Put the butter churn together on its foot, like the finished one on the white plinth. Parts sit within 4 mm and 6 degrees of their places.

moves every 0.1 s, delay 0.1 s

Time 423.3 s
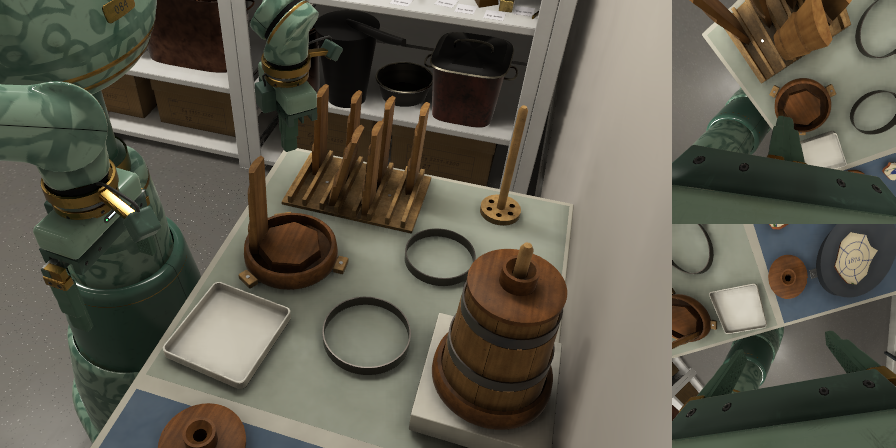C544 R438638370500600500463500407110e389545333 L481655457499600506547506412000e483578523

L530499501515477493500
L539500501518471493500
L540503501519469494500
L534507502519470496500
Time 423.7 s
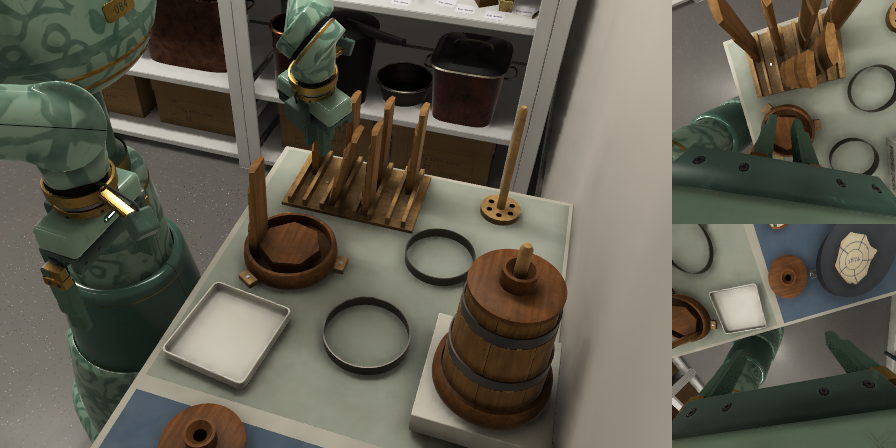C544 R438638370500600500463500407110e389545333 L496655457501595530577519439021e483575507

L524509502516475498500
L514509502513480499500
L506507502508488499500
L501503501503495499500
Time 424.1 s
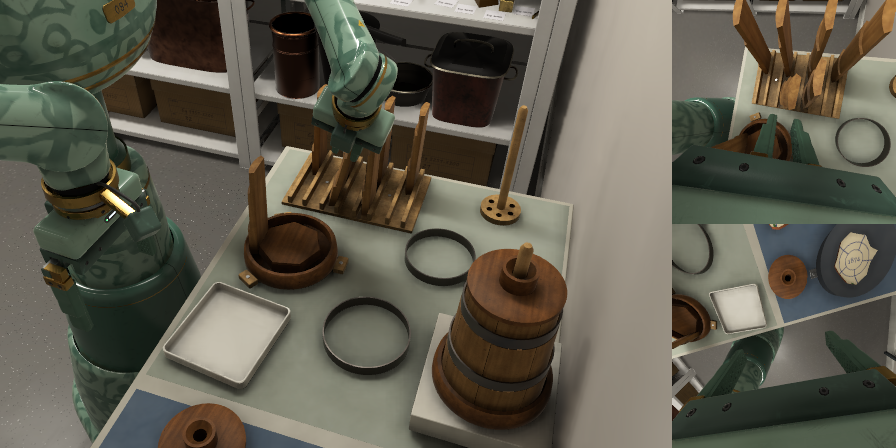C544 R438638370500600500463500407110e389545333 L503659458490588547591526469021e476574486

hold
hold
hold
hold
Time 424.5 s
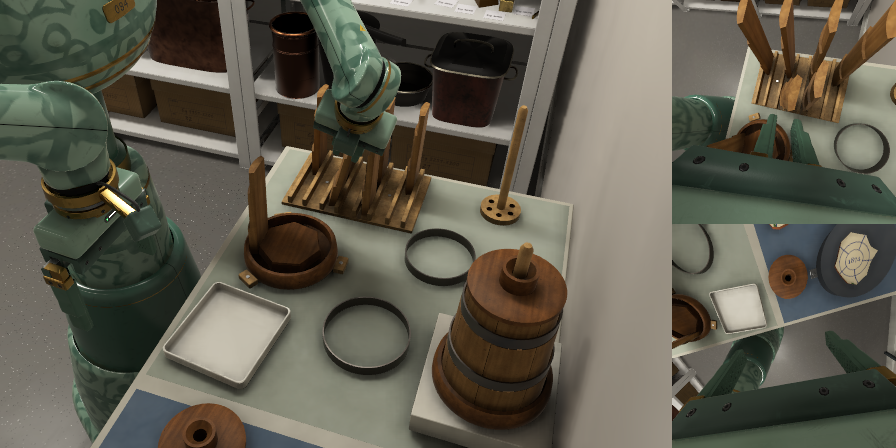C544 R438638370500600500463500407110e389545333 L503659458491588547592526470021e476574486

hold
hold
L500505507500501500500
L501510513
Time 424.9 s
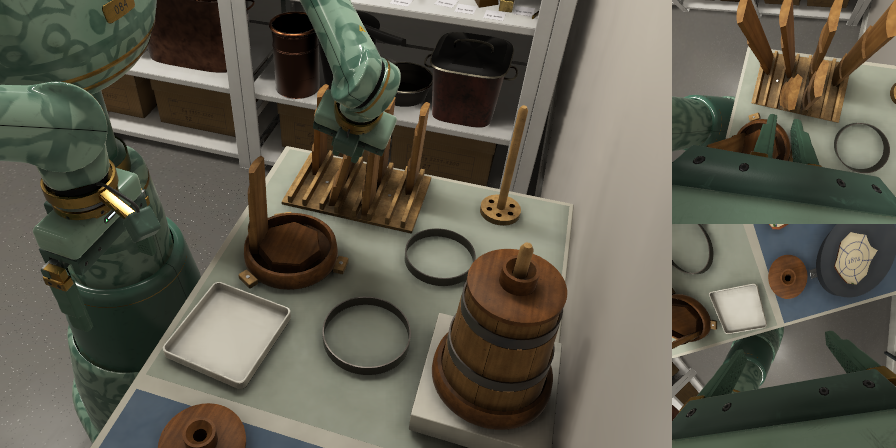C544 R438638370500600500463500407110e389545333 L503660459491588547592526469021e476574486

L502509515
L504505515
L504502514
L504500513
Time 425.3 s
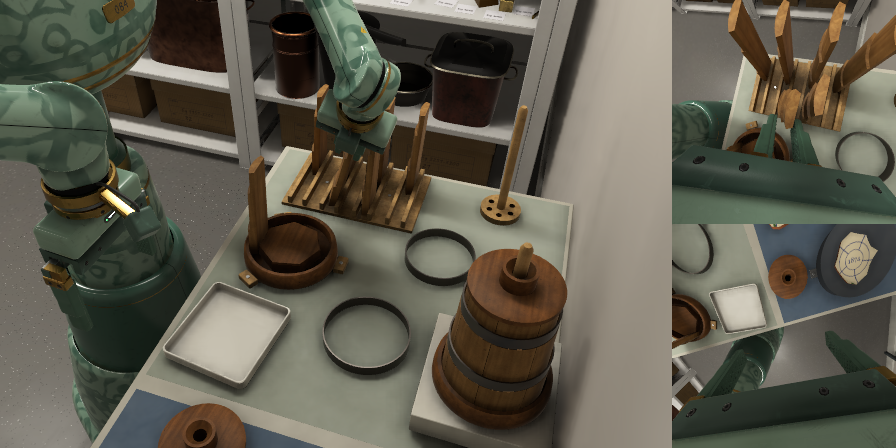C544 R438638370500600500463500407110e389545333 L505663465491588547591526469021e478576492

L502499508
hold
hold
hold
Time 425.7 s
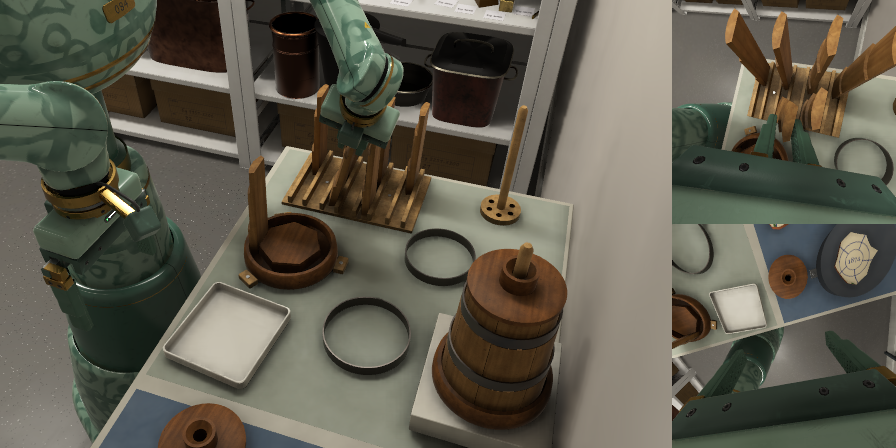C544 R438638370500600500463500407110e389545333 L505662467491588547591526469021e479576495

L500500502
L501501504
hold
hold
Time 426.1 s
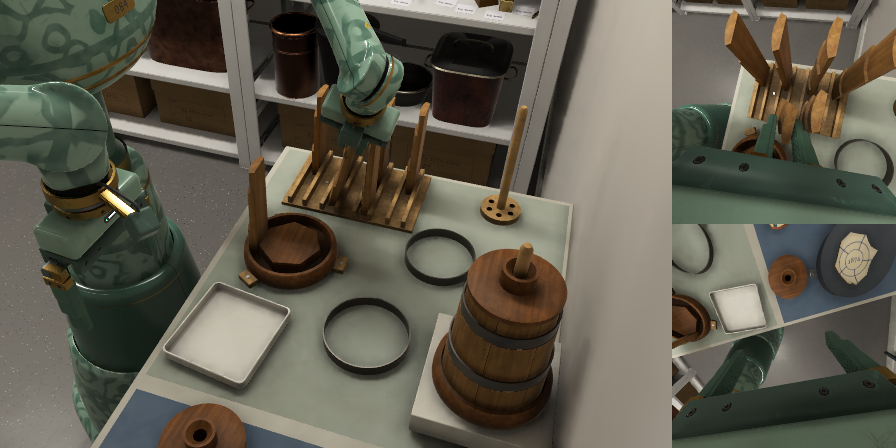C544 R438638370500600500463500407110e389545333 L506663468491588547591526469021e479576495

hold
L500499500500501500479
hold
hold
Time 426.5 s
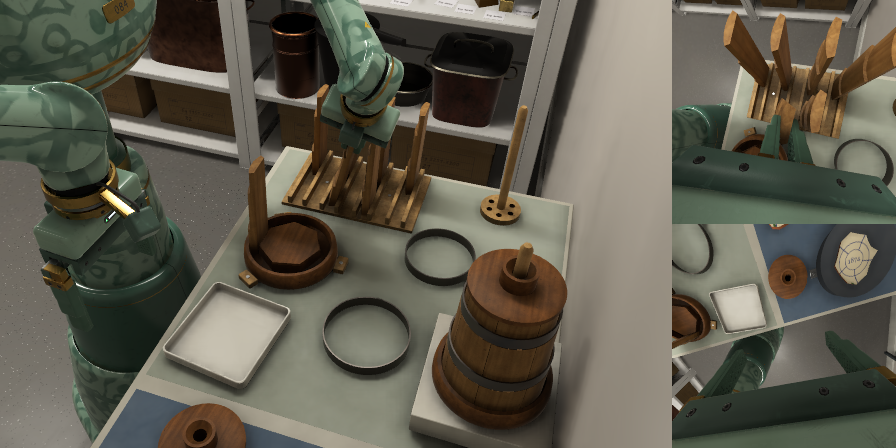C544 R438638370500600500463500407110e389545333 L506663468491588547591526468011e479576495

L499500501
L499499501
L498495501499500500500
L496490501497500499500
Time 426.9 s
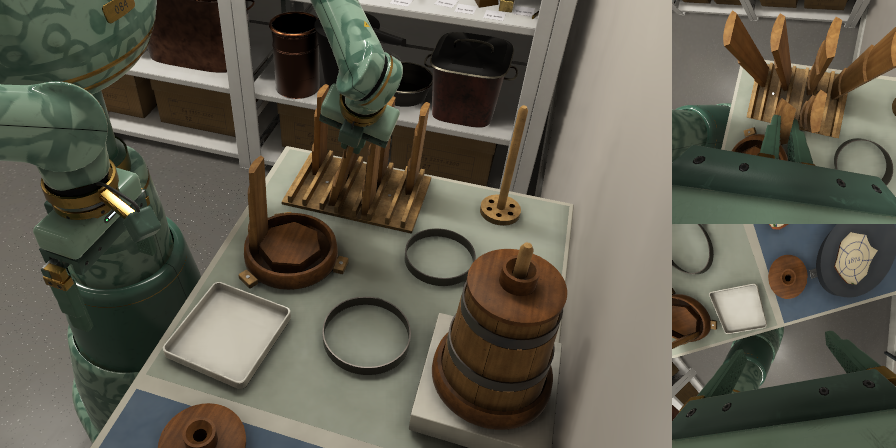C544 R438638370500600500463500407110e389545333 L505662468492588546591525468011e480576497

L492488502494499496500
L488488504491499493500
L485489505489499492500
L484488502489498492500
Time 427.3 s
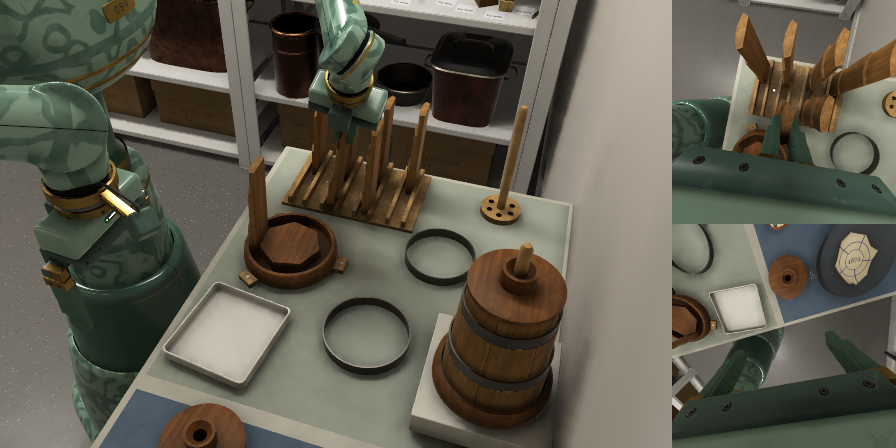C544 R438638370500600500463500407110e389545333 L501657469500594535593512466011e484576514

L483488490492495494500
L481489478496491497500e502497492
L479492466499486499500
L478496460500481500500
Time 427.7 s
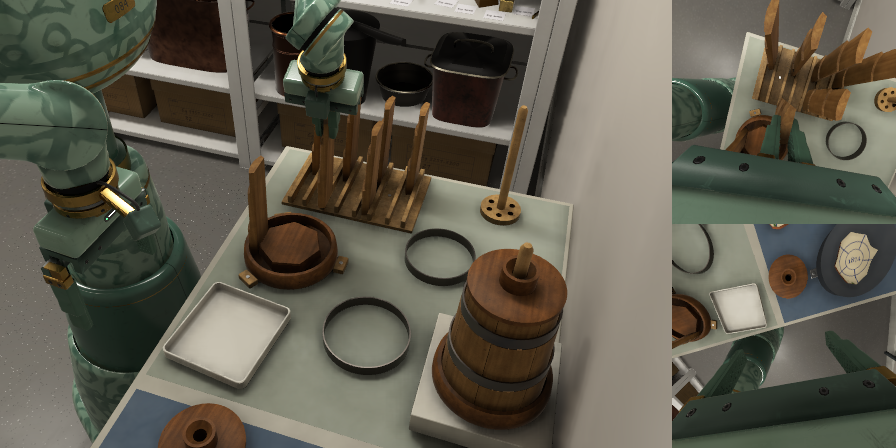C544 R438638370500600500463500407110e389545333 L493653461502596528597504478011e485575514

L477499456500476500500
L478500457500473500500
L479500458500472500500
L479500459499471500500
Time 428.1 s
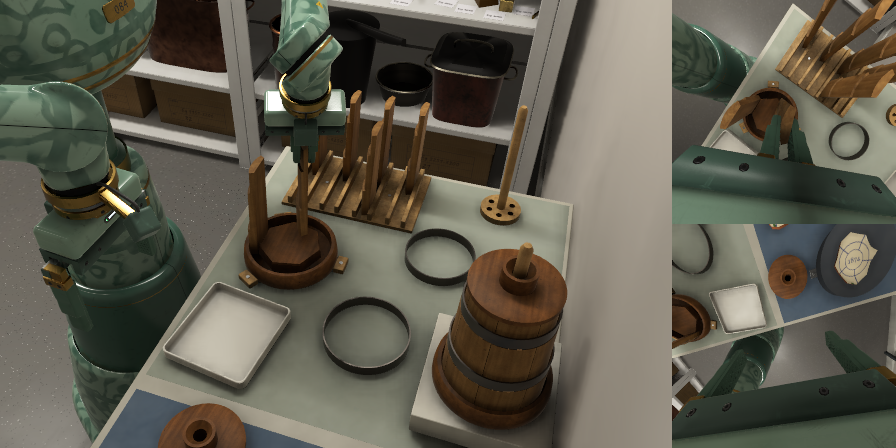C544 R438638370500600500463500407110e389545333 L484653443491596527599504516011e479576496

L477500464499470500500
L475500472500472500500
L475500484500480500500
L477499496500489499500
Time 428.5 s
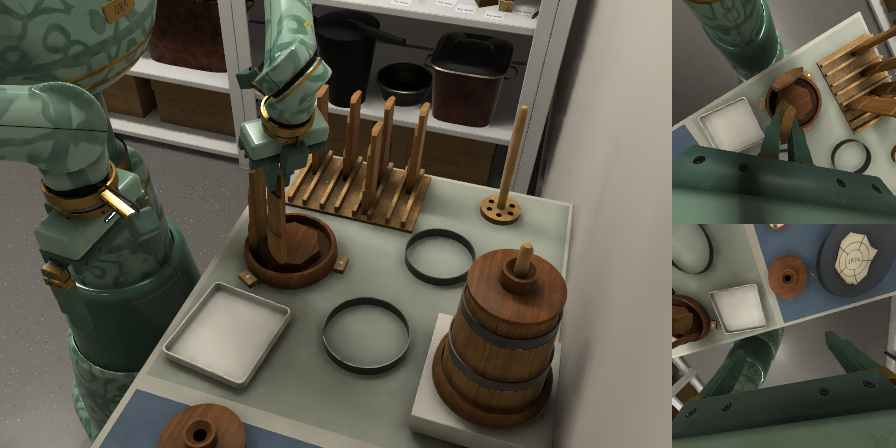C544 R438638370500600500463500407110e389545333 L474653431482596522586504551011e474576487

L485499501
hold
L500500501500500501500
L500500500
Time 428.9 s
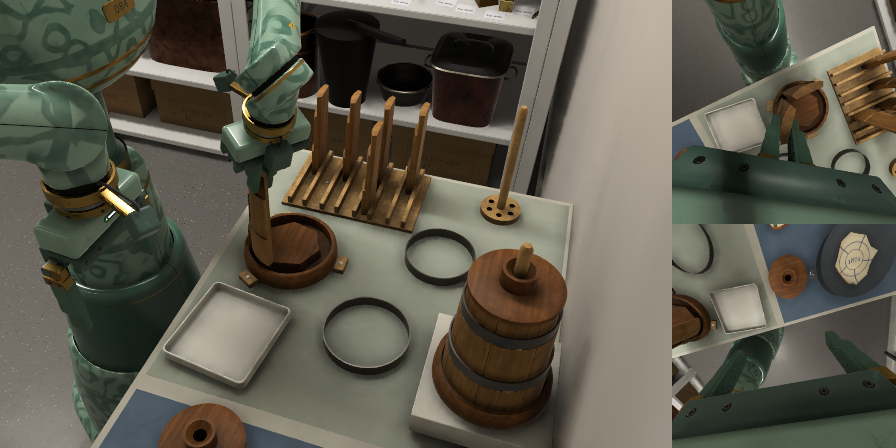C544 R438638370500600500463500407110e389545333 L471653431482596521584504554011e474577488

hold
hold
hold
L498504505
L497510508
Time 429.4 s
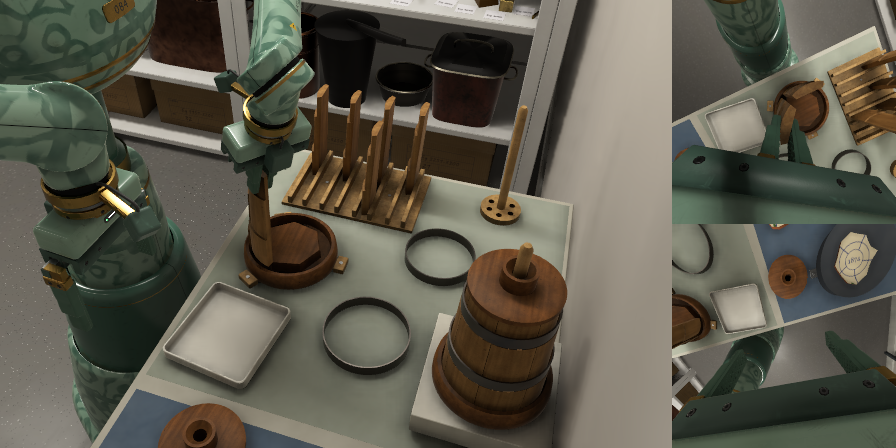C544 R438638370500600500463500407110e389545333 L470653431481596521584504554011e474578489

L498513507500499500500
L499513504
L499513501
L499512500
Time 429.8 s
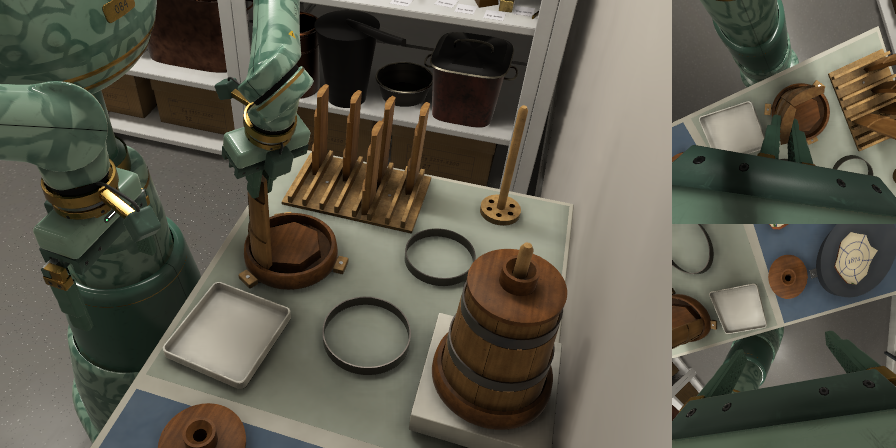C544 R438638370500600500463500407110e389545333 L470659434481596521583504555011e472580489

hold
L500502501
L500501501
hold
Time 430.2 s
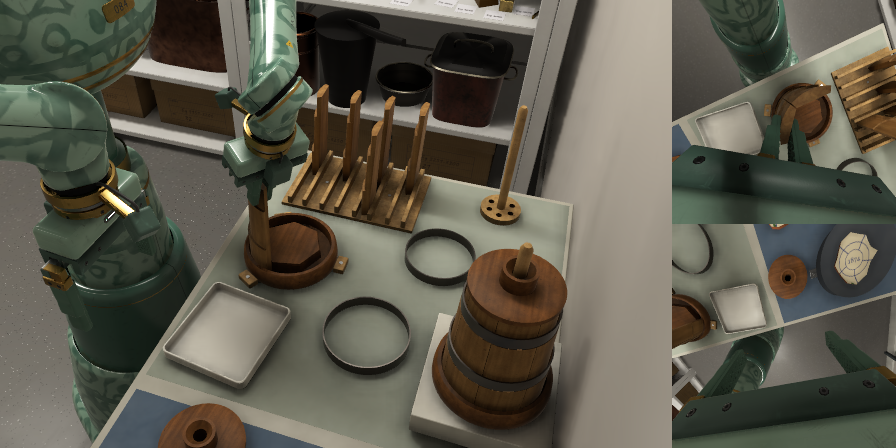C544 R438638370500600500463500407110e389545333 L470661434481596521583504555011e471580489

L500501500500500500527
hold
hold
hold
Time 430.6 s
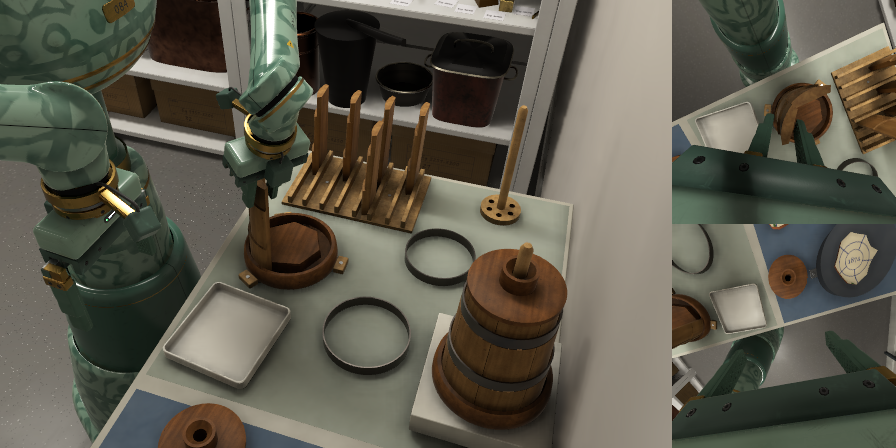C544 R438638370500600500463500407110e389545333 L470662434481596521583504555038e471580488

L500497500
L502485497
L506472495499501499500
L512465501498508498500
